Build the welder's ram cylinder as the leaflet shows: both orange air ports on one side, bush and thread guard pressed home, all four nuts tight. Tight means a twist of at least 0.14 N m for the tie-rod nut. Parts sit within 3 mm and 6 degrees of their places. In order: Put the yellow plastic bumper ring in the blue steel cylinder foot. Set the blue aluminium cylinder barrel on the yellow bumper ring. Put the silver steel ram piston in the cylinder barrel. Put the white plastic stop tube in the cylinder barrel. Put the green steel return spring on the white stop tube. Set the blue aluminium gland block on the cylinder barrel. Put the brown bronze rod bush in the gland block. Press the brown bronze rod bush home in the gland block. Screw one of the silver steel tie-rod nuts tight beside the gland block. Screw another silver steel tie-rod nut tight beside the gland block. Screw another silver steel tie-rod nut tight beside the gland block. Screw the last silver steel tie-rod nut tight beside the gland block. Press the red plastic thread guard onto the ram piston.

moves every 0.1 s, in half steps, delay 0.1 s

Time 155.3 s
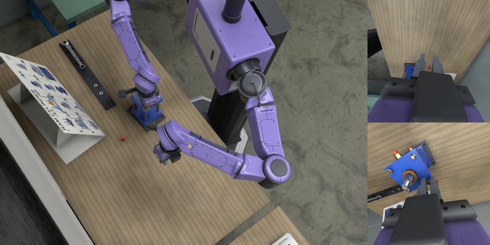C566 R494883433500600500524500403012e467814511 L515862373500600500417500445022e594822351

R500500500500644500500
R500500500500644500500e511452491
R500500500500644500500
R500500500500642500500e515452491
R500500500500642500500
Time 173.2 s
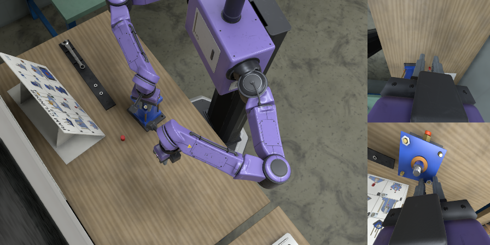C566 R494883433500600500598500483022e466826512 L515862373500600500417500445022e594821351

R500500500500514500500
R500500500500550500500
R500500500500590500500e498472498
R500500500500620500500
R500500500500638500500e498456498
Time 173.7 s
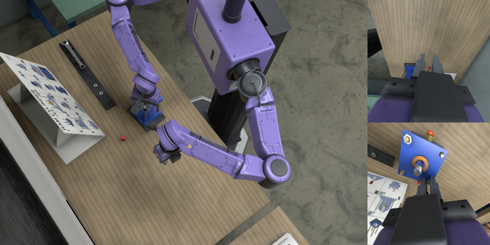C566 R494883433500600500592500461012e466823512 L515862373500600500417500445022e594821351

R500500500500644500500e500454496
R500500500500646500500
R500500500500648500500e504452492
R500500500500648500500
R500500500500648500500e509450490
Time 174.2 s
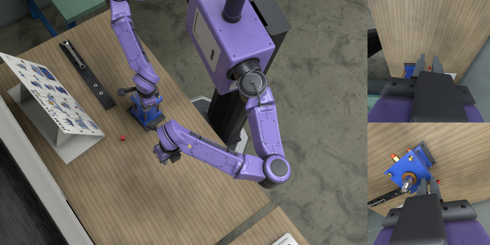C566 R494883433500600500514500401012e467813511 L515862374500600500417500445022e594821351

R500500500500648500500
R500500500500648500500e513450489
R500500500500648500500
R500500500500648500500e517452487
R500500500500646500500
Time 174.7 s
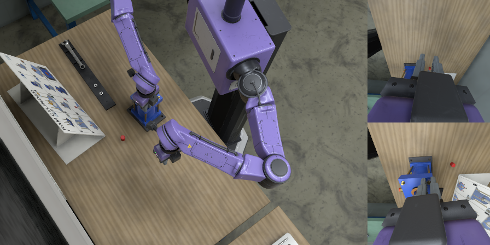C566 R494883433500600500422500438012e469802509 L515862373500600500417500445022e594821351

R500500500500646500500e521450487
R500500500500646500500
R500500500500648500500e527450485
R500500500500648500500
R500500500500648500500
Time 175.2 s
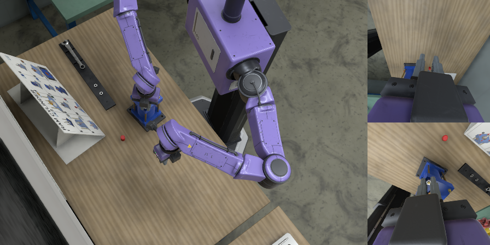C566 R494883433500600500407500536012e474792506 L515862373500600500417500445022e594821351

R500502500500648500500e541444480
R500502500500648500500
R500502500500648500500e547450479
R500502500500646500500
R500502500500646500500e555454475
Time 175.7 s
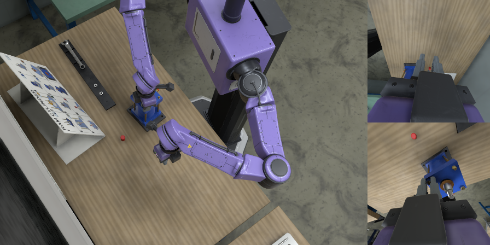C566 R494883433500600500474500597012e482782502 L515862374500600500417500445022e594821351

R500502500500640500500
R500500500500602502500
hold
R500500500500520502500
hold
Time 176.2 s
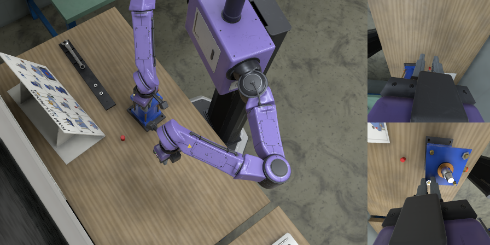C566 R494883433500600500556500583012e492774497 L515862373500600500417500445022e594821351

hold
R500500500500500500500
hold
R500500500500498500510
R500500500500496500500
R500500500500472500500e481512509
R500500500500428500500
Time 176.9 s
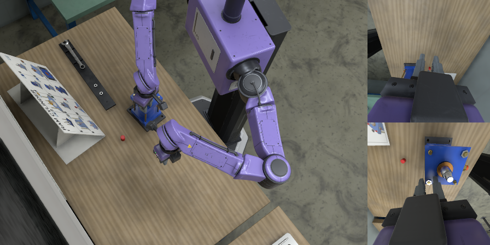C566 R494883433500600500556500583022e491775498 L515862373500600500417500445022e594821351

R500500502500388500500e447536523
R498500502500364500500
R498500502500356500500e440550527
R500500500500354500500
R500500500500354500500e451558523
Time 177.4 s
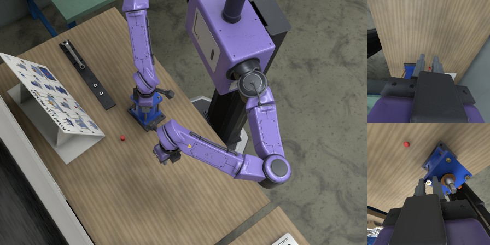C566 R494883433500600500478500598022e481783503 L515862373500600500417500445022e594821351

R500500500500354500500
R500502500500354500500e459560520
R500500500500354500500
R500500500500354500500e467560516
R498500500500354502500
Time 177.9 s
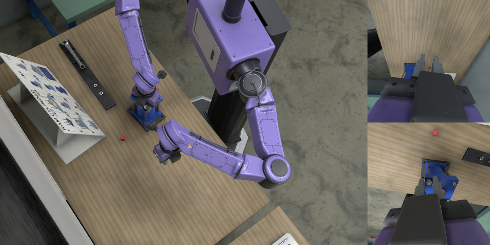C566 R494883433500600500405500531022e473794507 L515862373500600500417500445022e594821351

R500500500500354502500e473560515
R500500500500354500500
R500500500500352500500e479560513
R498502500500352500500
R500502502500354500500e485554513
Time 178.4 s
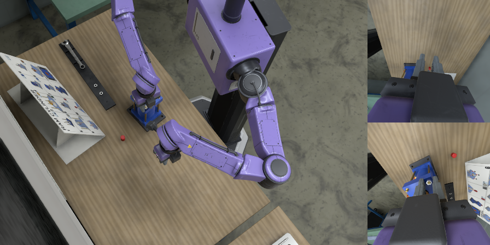C566 R494883433500600500425500434022e468806510 L515862373500600500417500445022e594821351

R500500500500354502500
R500500500500354500500e492552508
R500500500500354500500
R500500500500354500500e492554508
R500500500498352500500
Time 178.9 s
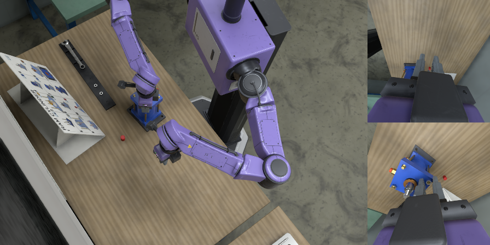C566 R494883433500600500519500402022e466816511 L515862373500600500417500445022e594822351

R500500500498352500500e498552508
R500500502500352500500e500554508
R500500502500364502500
R500502500500384502500
R500502500500416500500e502528504
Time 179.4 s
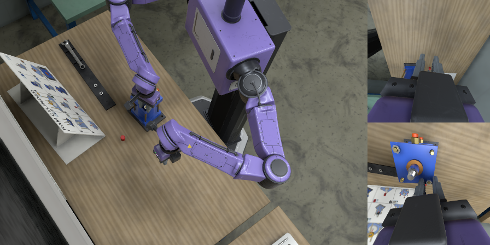C566 R494883433500600500593500464022e466826512 L515862373500600500417500445022e594821351

R500500500500452500500
R500500500500494500478
R500500500500532500500
R500500500500572500500e498478498
R500500500500606500500
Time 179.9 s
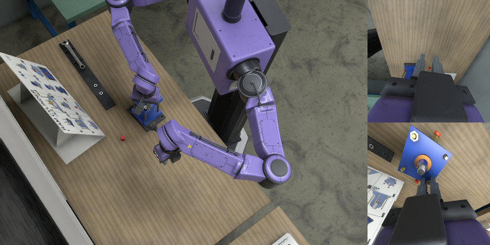C566 R494883433500600500598500481012e466826512 L515862373500600500417500445022e594821351

R500500500500630500500e498458496
R500500500500642500500e498452498
R500500500500646500500e500452498
R500500500500648500500e502450496
R500500500500648500500e504450494
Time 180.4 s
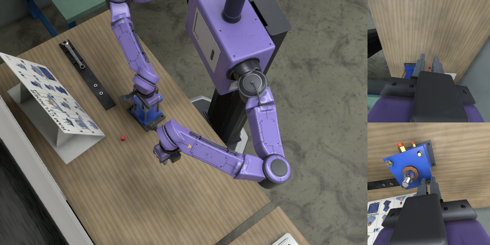C566 R494883433500600500544500410012e466817512 L515862373500600500417500445022e594821351

R500500500500648500500e506450492
R500500500500648500500
R500500500500646500500e511448491
R500500500500646500500
R500500500500648498500e515452489
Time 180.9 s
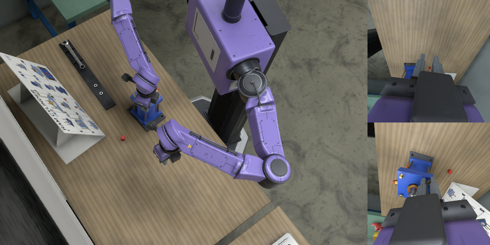C566 R494883433500600499445499417012e468806510 L515862374500600500417500445022e594821351

R500500500500648498500
R500500500500648498500e519450489
R500500500500648498500
R500500500500648500500e527446483
R500500500500648500500
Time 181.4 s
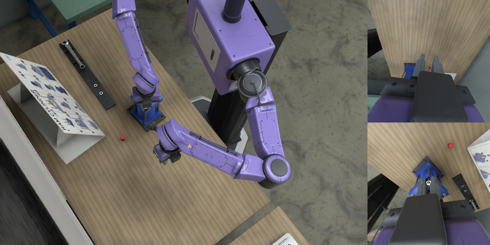C566 R494884433500600499400500506012e472795507 L515862374500600500417500445022e594821351

R500500500502648500500e533448482
R500500500500646500500
R500500500500646500500e539450480
R500500500500646500500
R500500500500648500500e549450477
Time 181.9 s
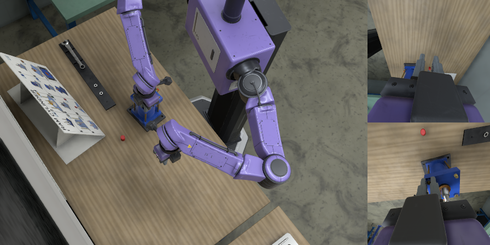C566 R494884433500600500455500589012e480784503 L515862373500600500417500445022e594821351

R500500500500648500500
R500500500500648500500e558454473
R500500500500622500500
R500500500500578500500
hold
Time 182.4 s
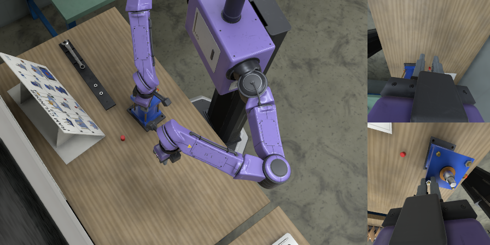C566 R494884433500600500549500587012e490776498 L515862373500600500417500445022e594821351

hold
hold
hold
R500500500500498500510
R500500500500488500500
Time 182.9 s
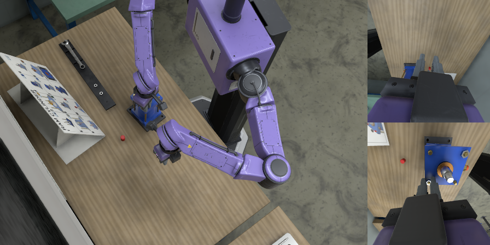C566 R494884433500600500557500582014e491775498 L515862373500600500417500445022e594821351

R500500500500450500500e477516511
R500500500500406500500
R500500502500374500500e447540523
R498500502500360500500
R498500502500356500500e445552525
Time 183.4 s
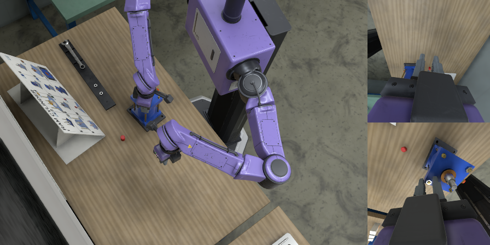C566 R494884433500600500499500600022e483780501 L515862373500600500417500445022e594821351

R500500500500354502500
R500500500500354502500e453558523
R500500500500354500500
R500500500500354500500e459562522
R498500500500354500500
